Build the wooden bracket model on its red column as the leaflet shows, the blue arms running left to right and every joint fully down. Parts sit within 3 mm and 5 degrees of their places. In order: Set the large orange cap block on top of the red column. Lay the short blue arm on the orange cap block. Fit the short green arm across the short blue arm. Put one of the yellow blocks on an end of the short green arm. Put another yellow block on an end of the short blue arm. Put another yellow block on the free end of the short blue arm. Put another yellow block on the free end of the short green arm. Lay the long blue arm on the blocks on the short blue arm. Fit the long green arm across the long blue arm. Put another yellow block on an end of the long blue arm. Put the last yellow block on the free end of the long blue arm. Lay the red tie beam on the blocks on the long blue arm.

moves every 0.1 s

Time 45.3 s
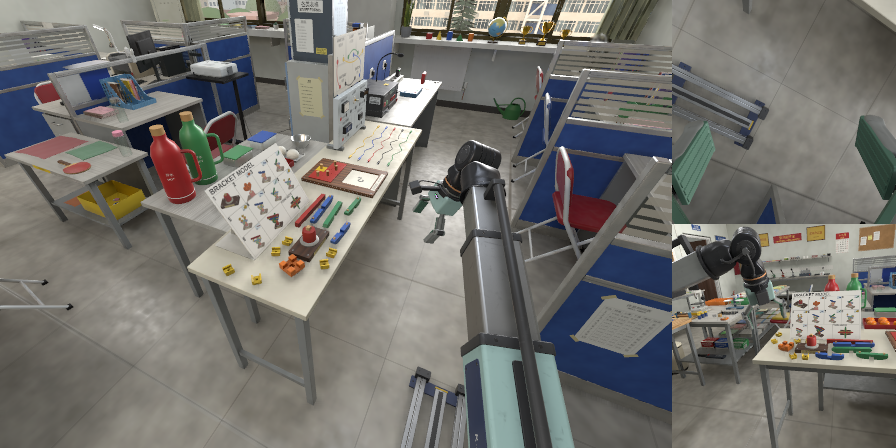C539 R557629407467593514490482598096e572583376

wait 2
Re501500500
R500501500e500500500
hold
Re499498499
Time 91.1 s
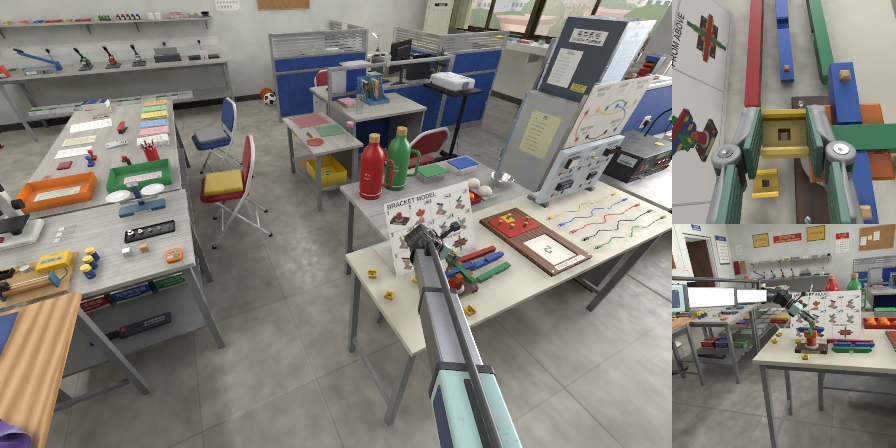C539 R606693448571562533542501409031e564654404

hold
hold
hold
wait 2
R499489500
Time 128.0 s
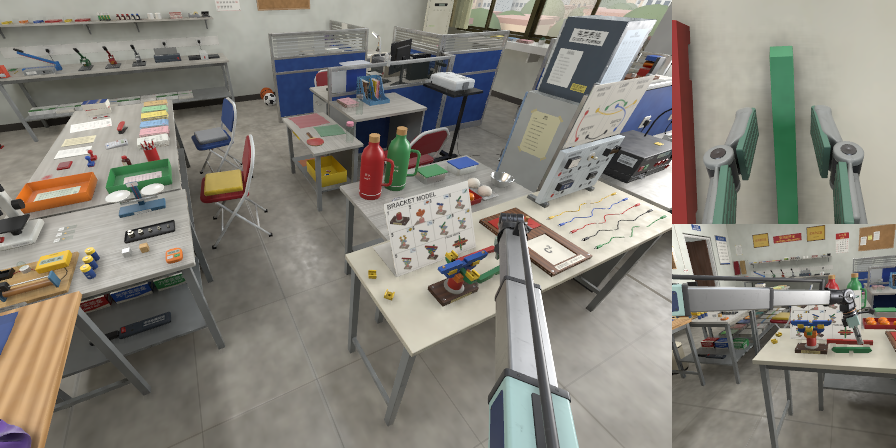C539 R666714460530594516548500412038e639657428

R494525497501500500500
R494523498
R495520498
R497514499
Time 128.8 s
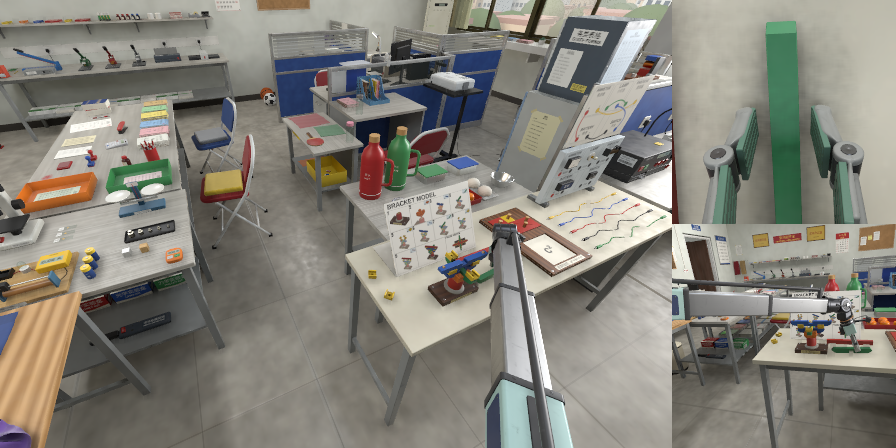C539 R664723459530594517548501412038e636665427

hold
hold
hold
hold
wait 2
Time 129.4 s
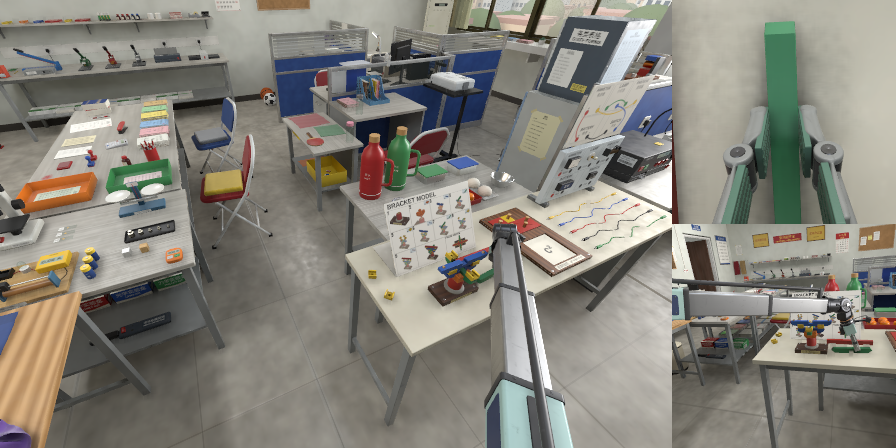C539 R664723459530594517548501412019e636665427

R502492501
R504481502
R508465503
R510451504
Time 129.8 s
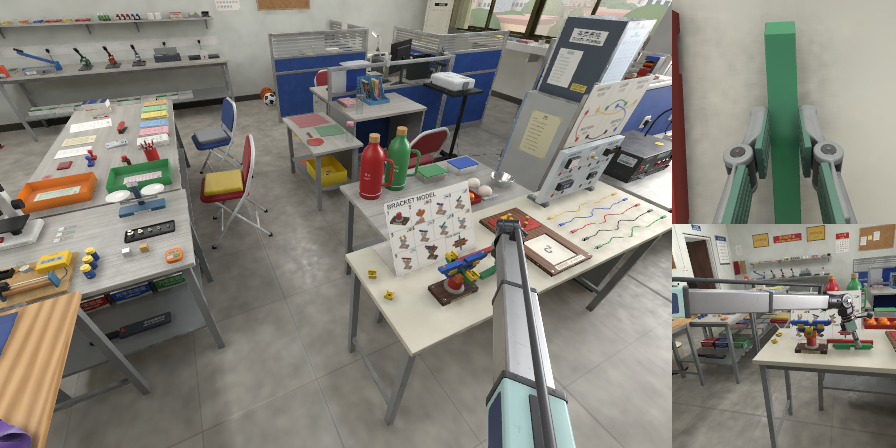C538 R666715455531594516546500411019e638660423

R509440504
R507432503
R504428502
R501426500500502500500
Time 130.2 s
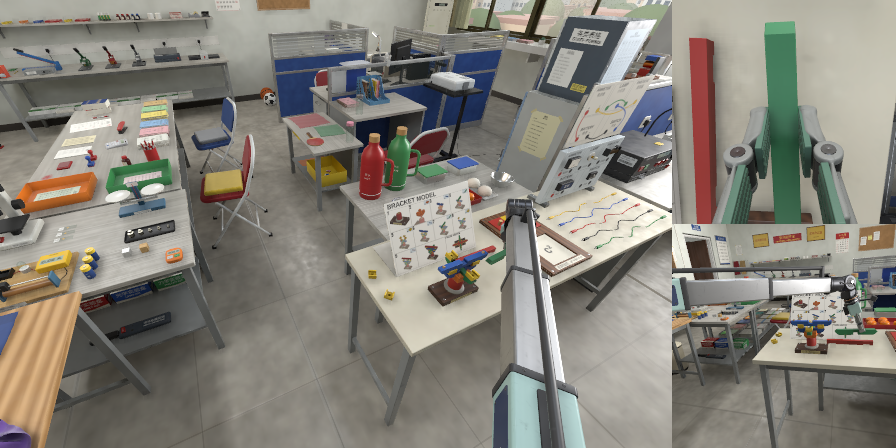C539 R668695460530594517548501412019e640643428

R492429495500509500500
R482435489500517500500
R471449483499526500500
R464462479499533500500
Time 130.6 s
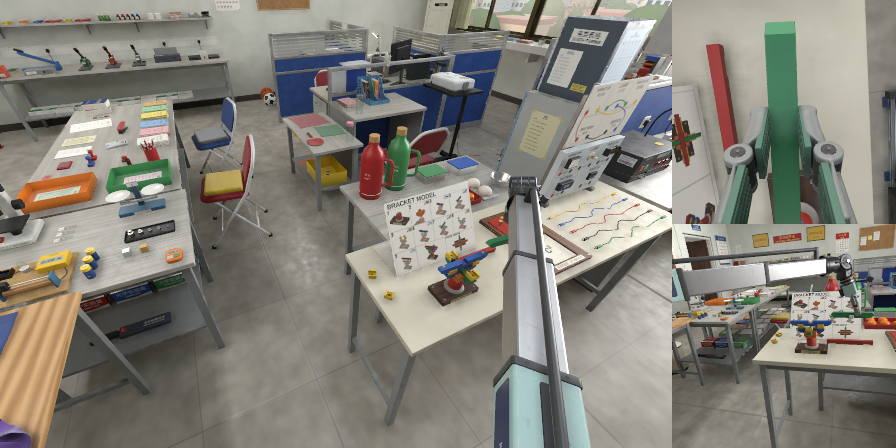C539 R662676457532594511530501405019e635624428

R460477476499537500500
R458486475500538500500
R456494475500539500500
R456498475500539500500
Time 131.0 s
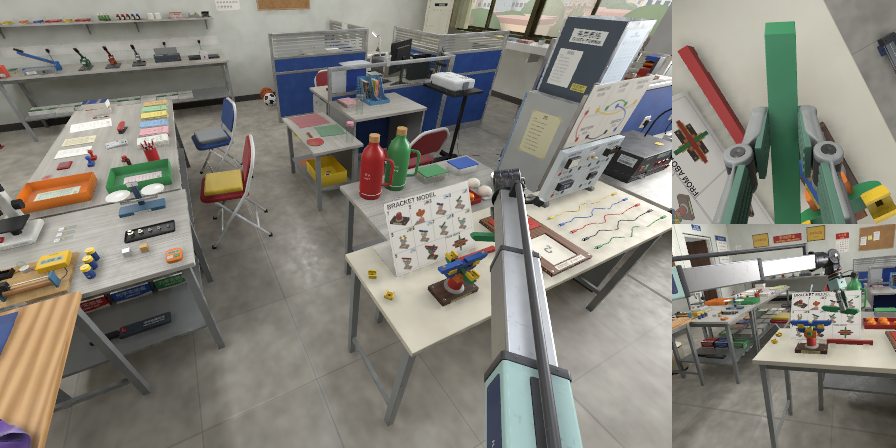C539 R648671449534594497488501401019e622619427

R456501475499539500500
R456502475499539500500
R456504475499539500500
R456504475500539500500
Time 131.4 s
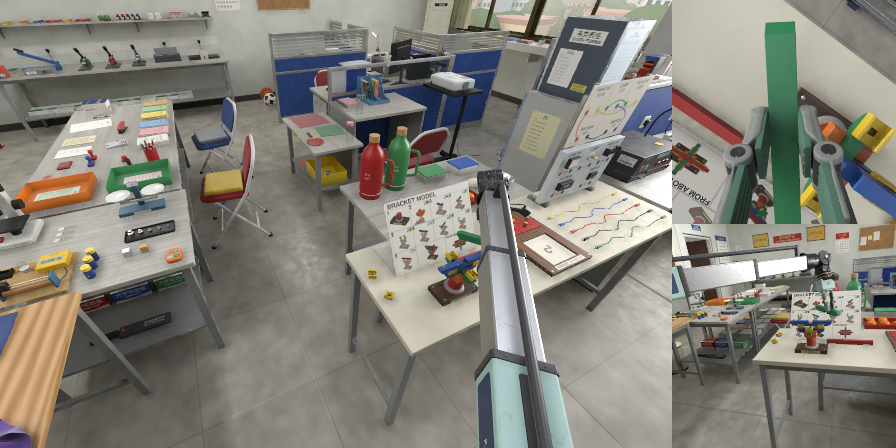C539 R634672441530594482448500415019e611619427

R456505475500539500500
R456506476500539500500
R459508477499536500500
R463511480499532501500
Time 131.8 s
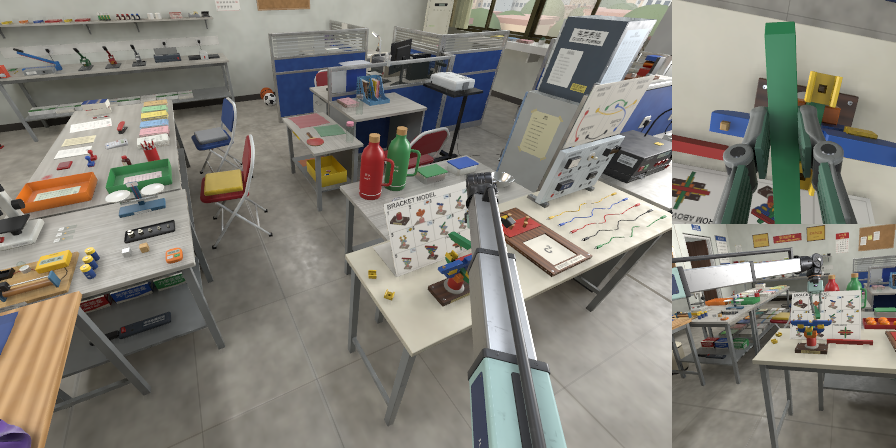C539 R621674433520594472418501443019e603621425

R473514485500524501500
R482515491500516501500
R491512495
hold
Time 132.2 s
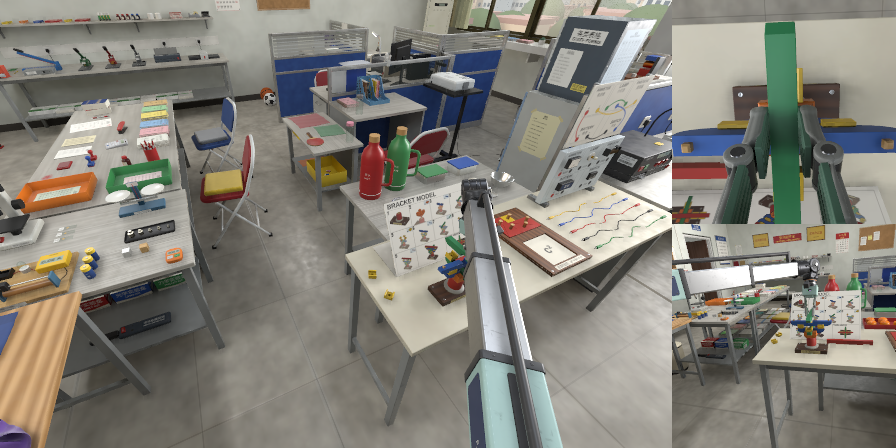C539 R615678430514594469409500458019e600625424

hold
hold
hold
R500504500499500499500
R500507500
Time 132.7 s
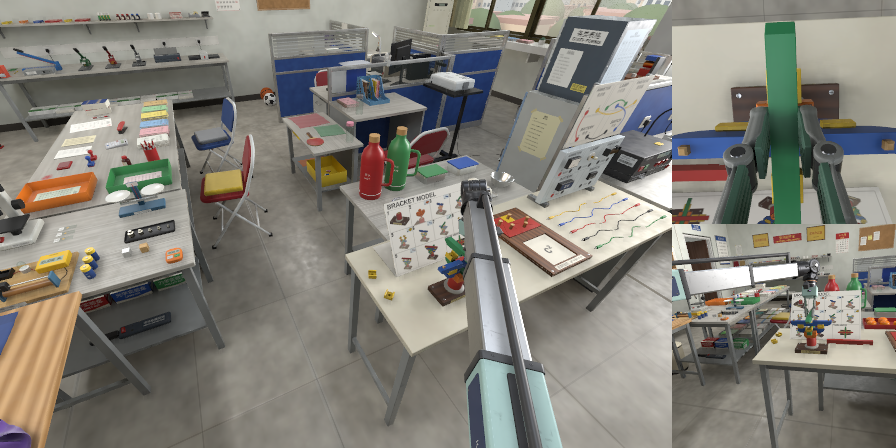C539 R615679430514594468409500459019e600626424

R499510501499500498500
R500511501
R500511500
R500511500
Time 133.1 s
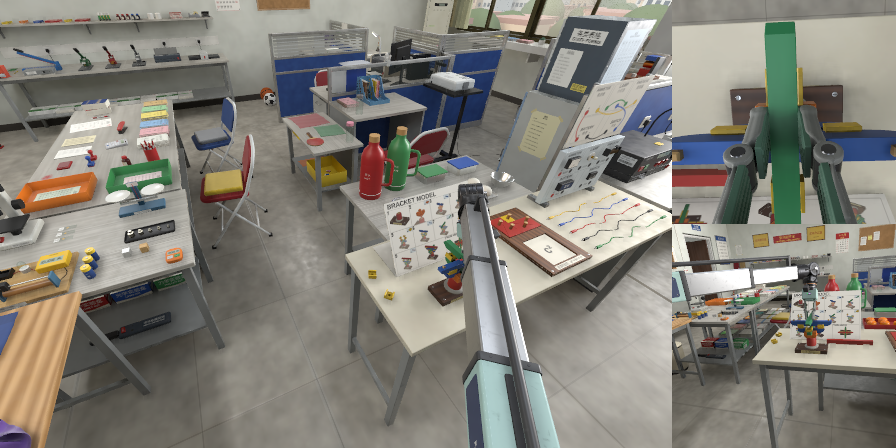C539 R615683430516593467409501459019e599629425

R500510500
R500510500
R500510500
R500510500
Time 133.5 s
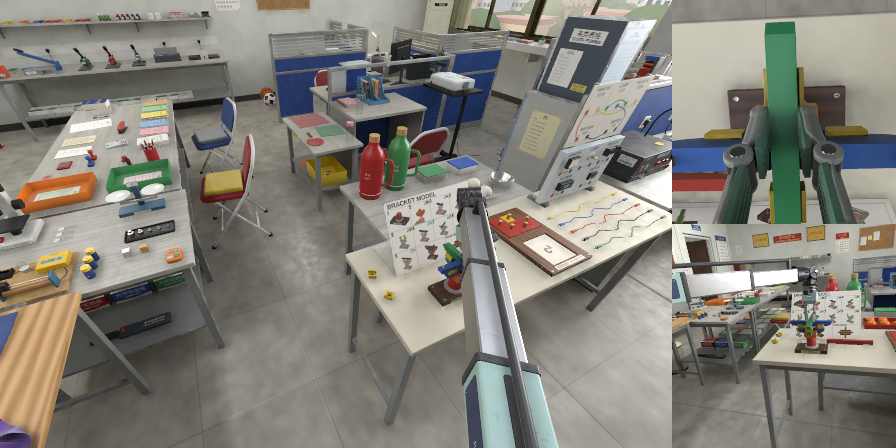C539 R615686430516593468409501459019e599632425

R500508500
R500506500
hold
hold
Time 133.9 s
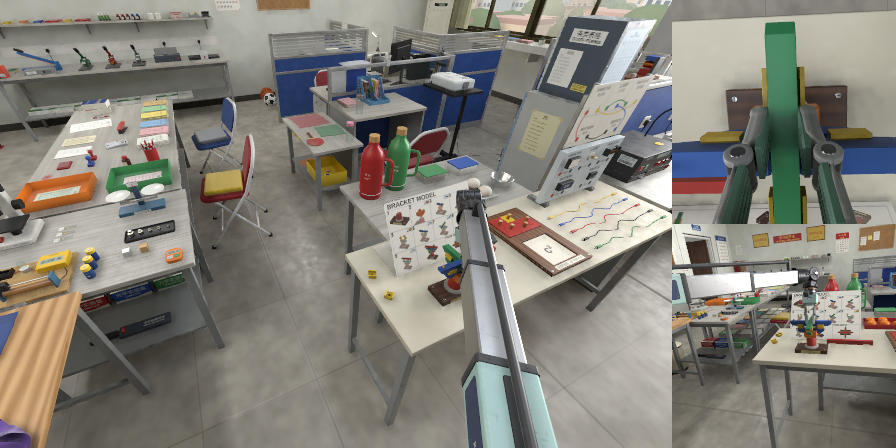C539 R615688430516593468409501459019e599634425

hold
R500501500499500500513
hold
hold
hold
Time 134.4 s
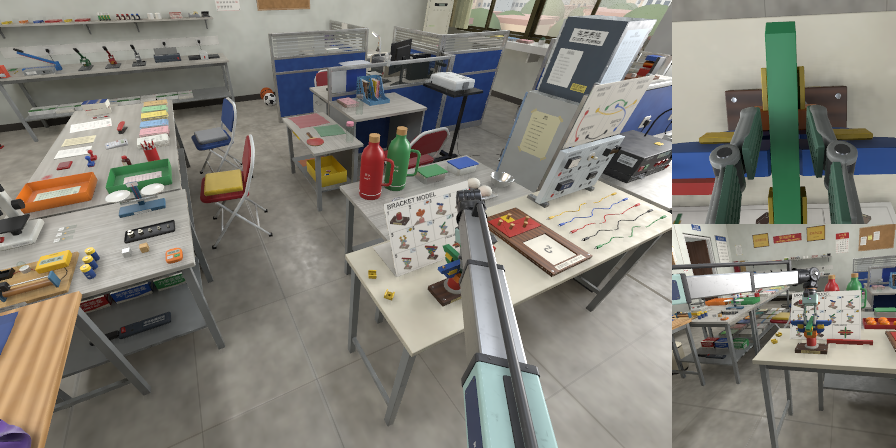C539 R615688430516593467409501459032e599634425

hold
hold
R500487500
R497475500500499500518
R486464503498495499500
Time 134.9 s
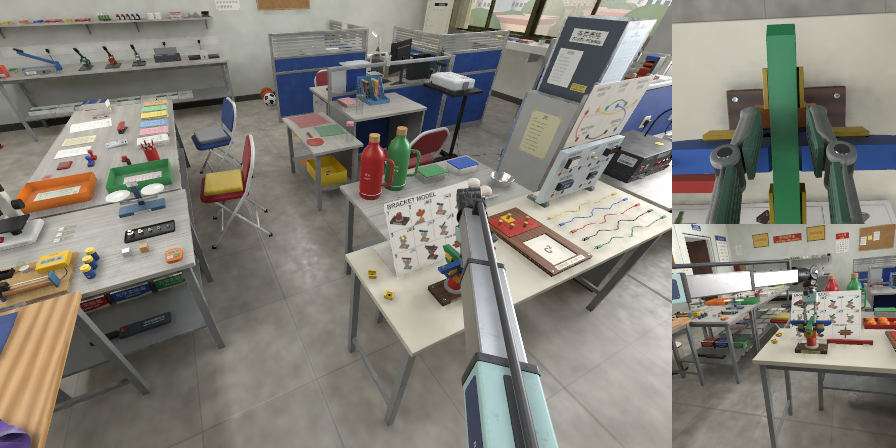C538 R615684427515593467408501461032e599630422

R472463507495489498500
R456477513492483496500
R445497516491478494500
R440516517490476493500
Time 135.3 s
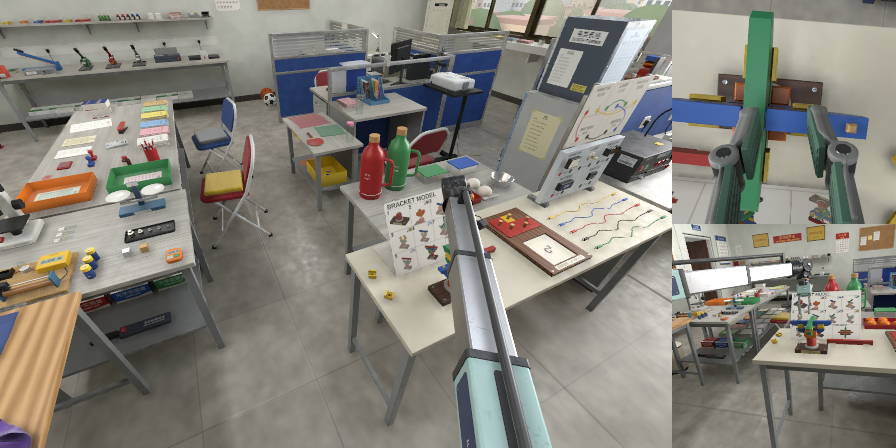C539 R605677433522591465415500448033e585626429

R438527517491476492500
R439533517491476492500
R439535518492476491500
R440536518492476491500
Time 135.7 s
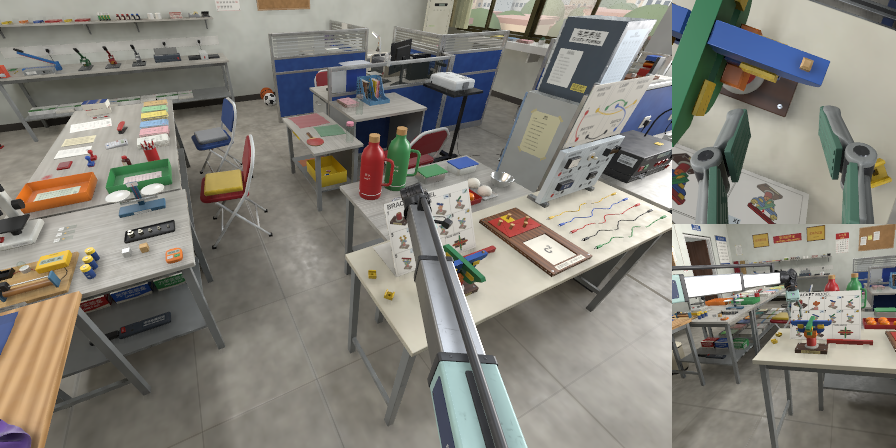C539 R584686439542584464434501425050e559637434

R440535518493476490500
R440536517494476490500
R439535517495476490500
R439536518495476490500
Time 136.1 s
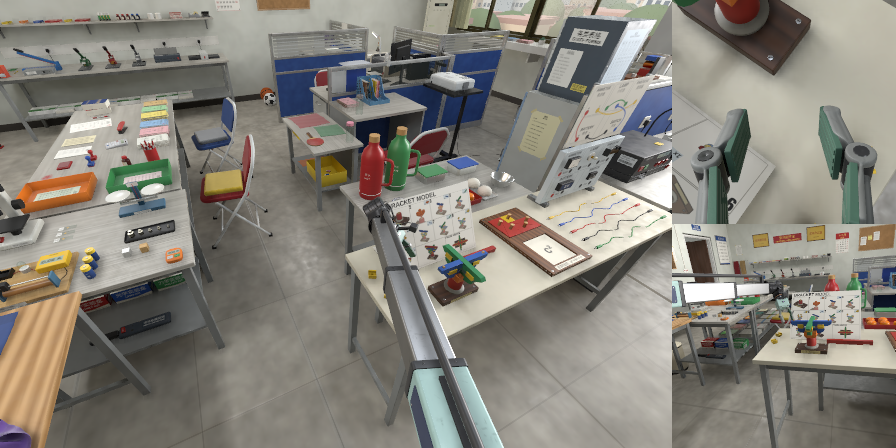C539 R565698445559575472456500410050e533652436

R440535518496476489500
R442535518497477489500
R445533517498478490500
R453527514498481491500
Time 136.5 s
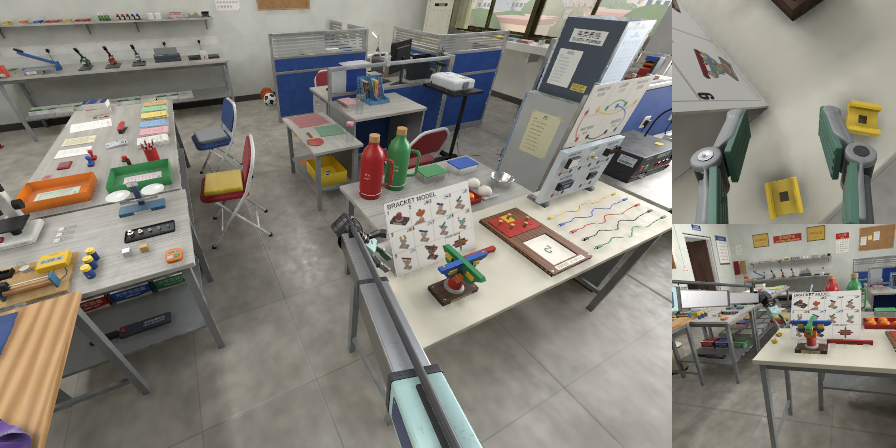C539 R546709450573567486481500402050e509666434

R463521511499485493500
R477513507
R488507504500495498500
hold
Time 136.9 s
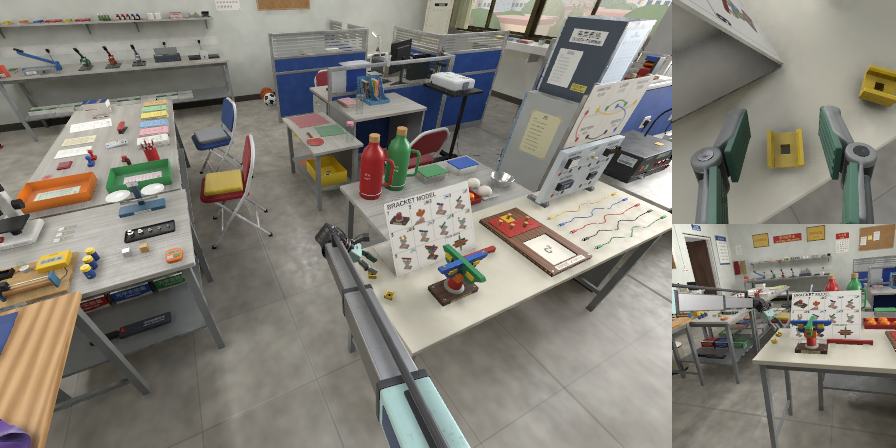C539 R537714453579562495494500400050e498673433

hold
hold
hold
R499507499
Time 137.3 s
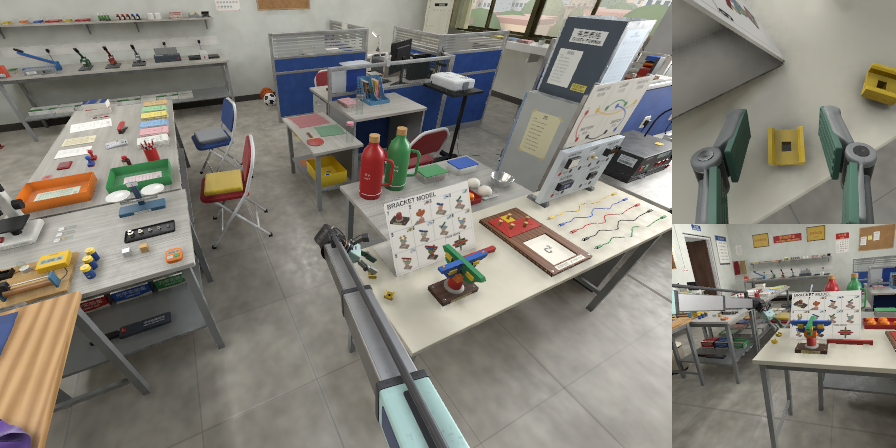C539 R536714454579562496494500400050e497674432

R499515499
R499522500
R500525500
R500523500
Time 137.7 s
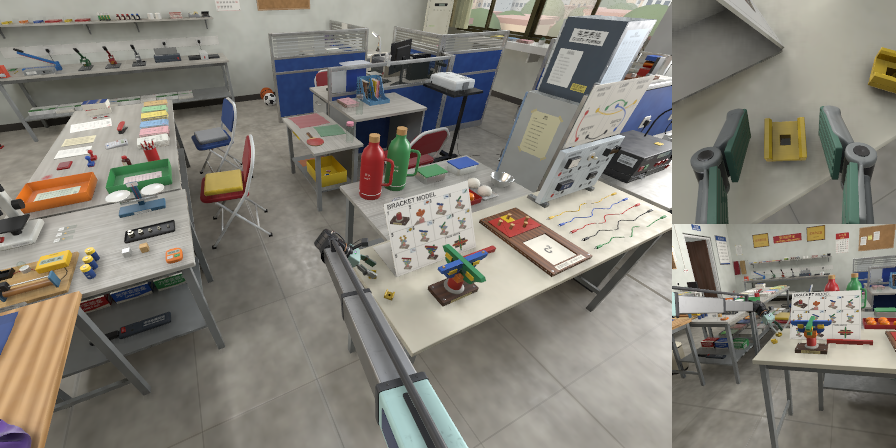C539 R536721453579561496494500400050e497679432

R500520500
R500513500
R500507500
hold
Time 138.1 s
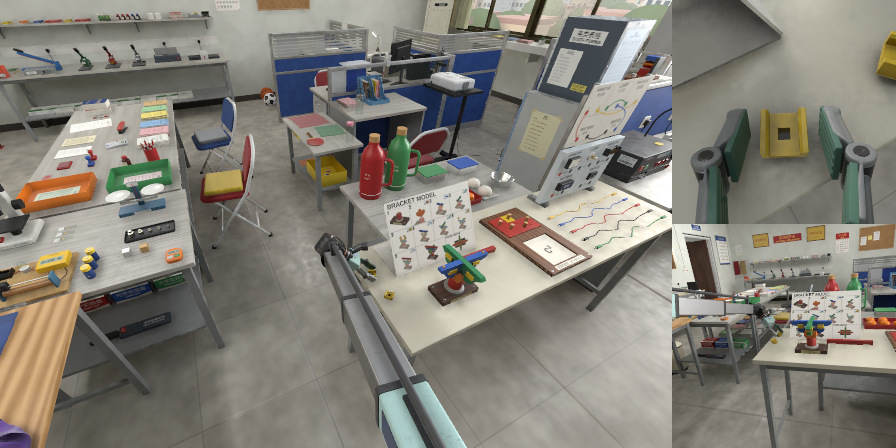C539 R536725453579561496494500400050e497683432

R500501500500500500460
R500500500500500500460
R500500500500500500460
hold
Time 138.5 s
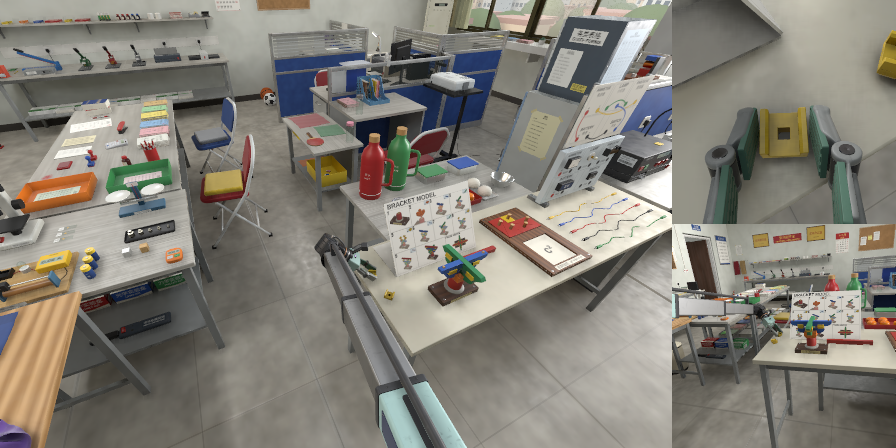C539 R536725453579561496494500400031e497684432

R500500500500500500463
hold
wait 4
R500491500
R500481500
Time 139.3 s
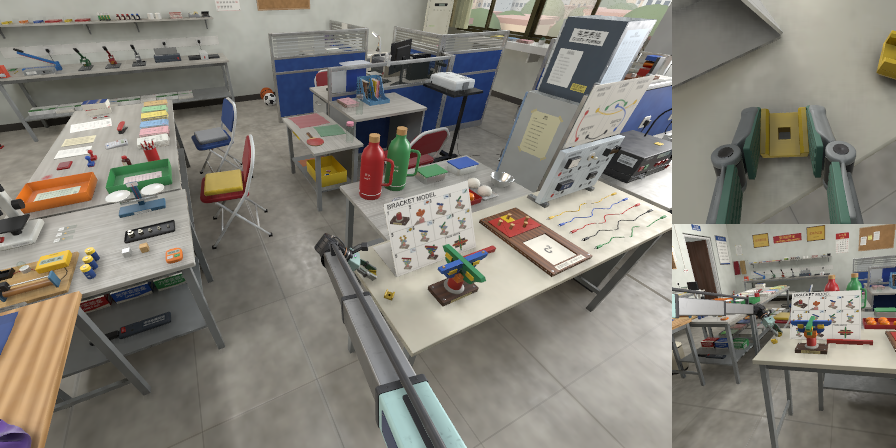C539 R536725453579561496494500400031e497683432

R502466500
R506455499500499500500
R515446498500498500500
R525442498500496500500
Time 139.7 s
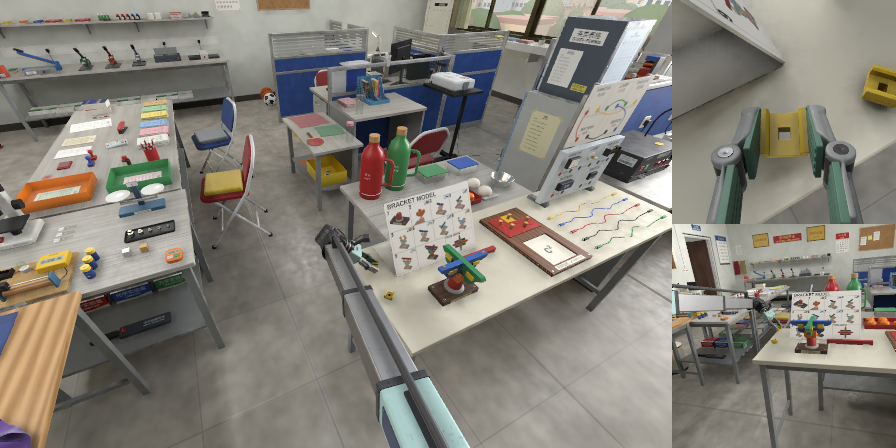C539 R537715453579562496495500400031e499672432

R536445497500495500500
R545450496500494500500
R552457495500493499500
R557463495500492499500
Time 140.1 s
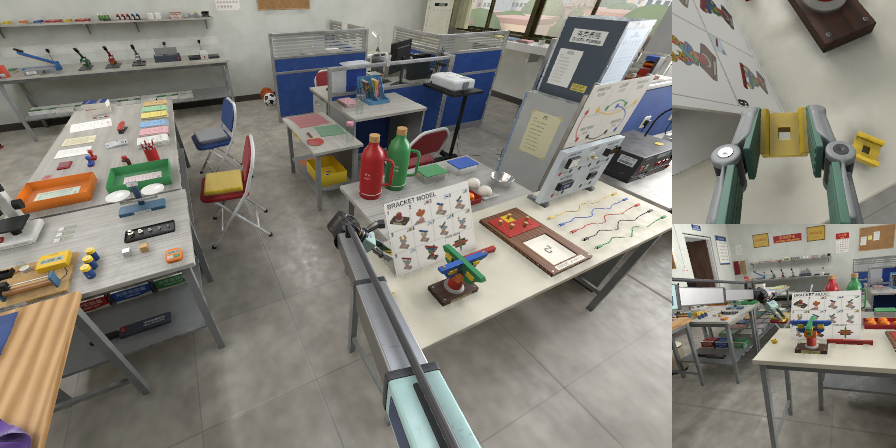C539 R550696452578562501501500400031e510657427

R561469494500491499500
R564473494500490500500
R565477494500490500500
R566480494500490500500
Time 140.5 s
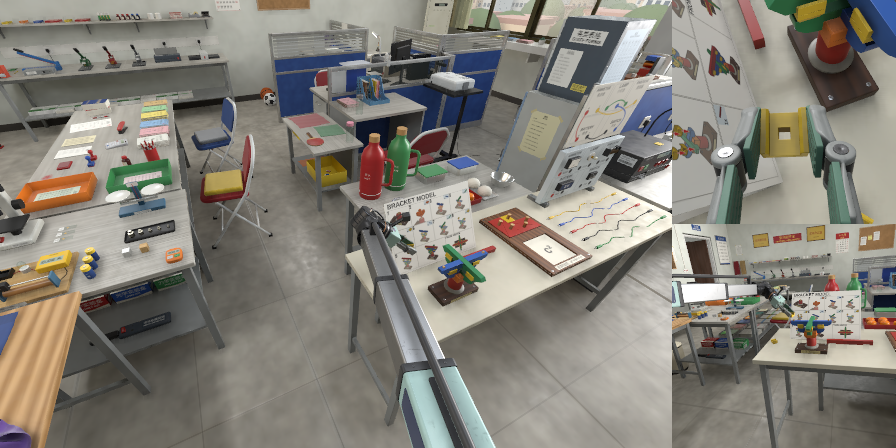C539 R570686450578562509512500401031e528648421

R566481494500490499500
R566482494501490499500
R566482494501490500500
R567483494500490500500
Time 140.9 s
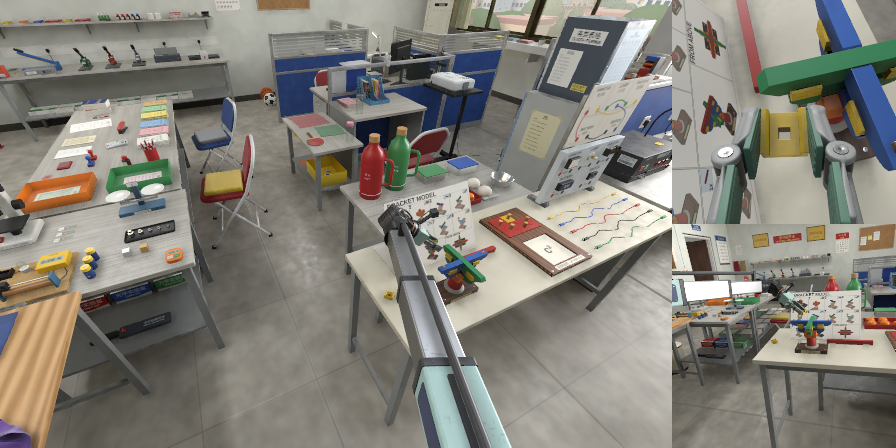C539 R591681449577562518522500402031e548643414

R567483494500491500500
R567483493500491499500
R567484493500490499500
R566488493500490499500
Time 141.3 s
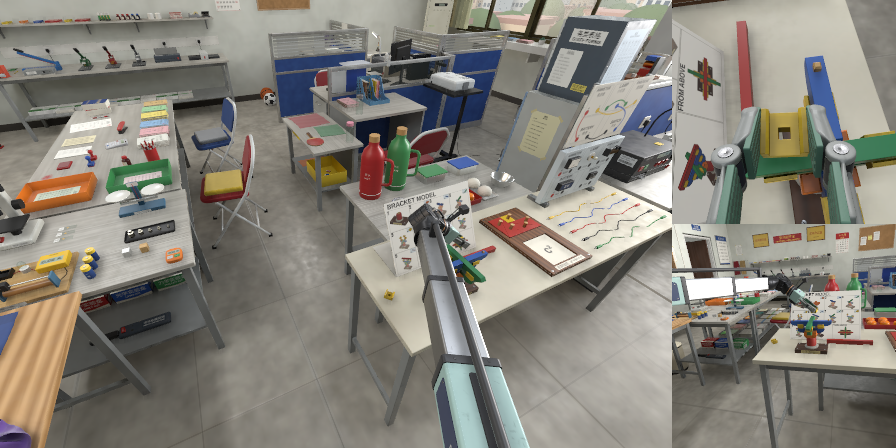C539 R613675447575562525532500405031e567639407

R561498494501491500500
R552508495501493500500
R535515497500495500500
R520518498
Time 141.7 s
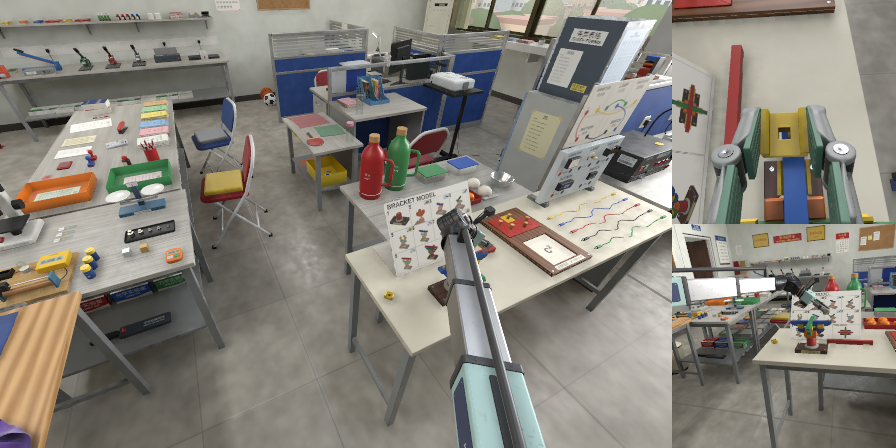C538 R631675441573562530538500408031e583638400

R508513499
hold
R501503500
hold
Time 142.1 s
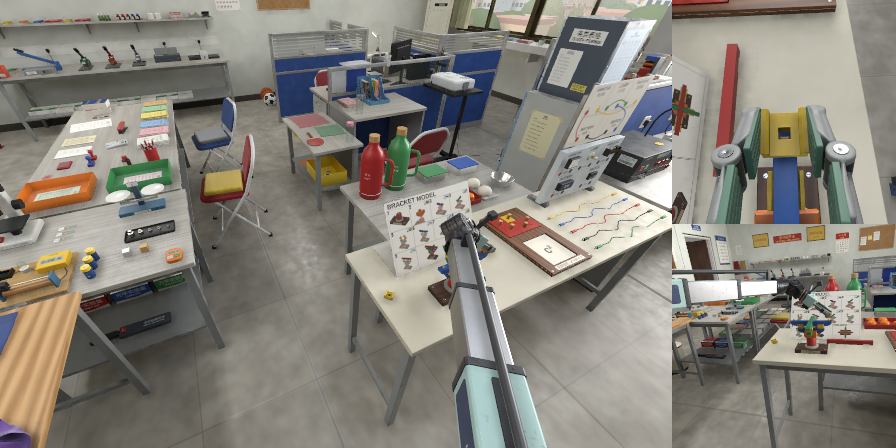C539 R632679445572562532541500409031e586642402

hold
hold
R499502500
R498504500
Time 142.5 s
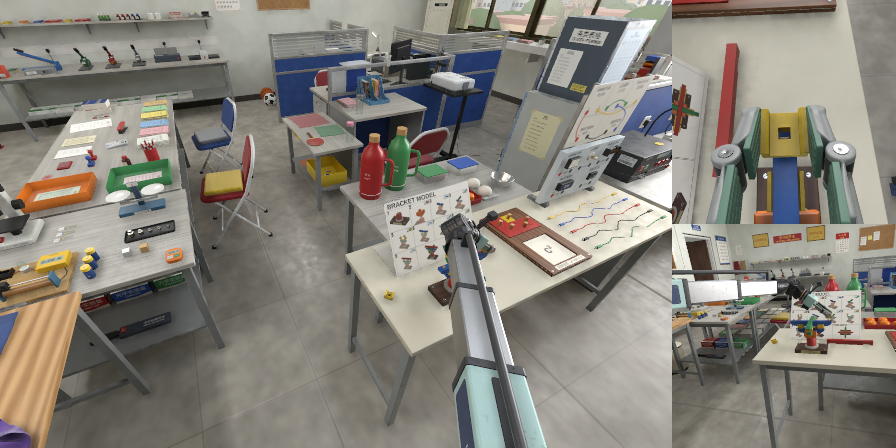C539 R632680445572562532541500409031e586642402

R498506500
R499507500
R499507500501500500500
R500507500
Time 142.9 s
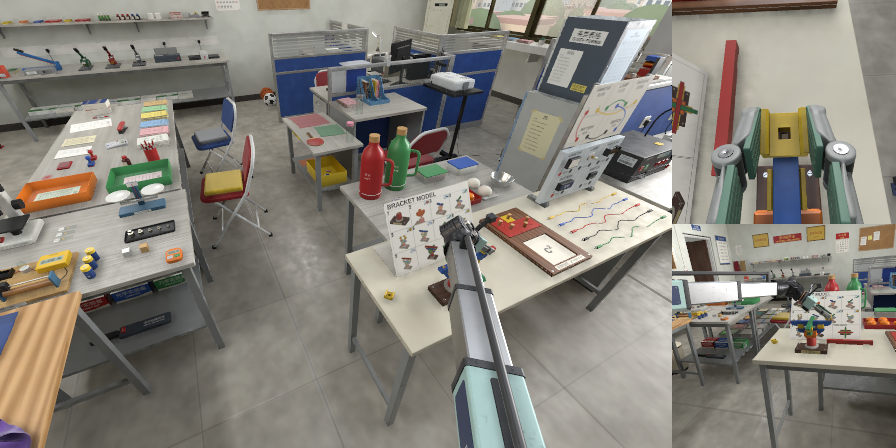C539 R632682445572561533541500409031e586644402

R500506500
R500505500
hold
hold
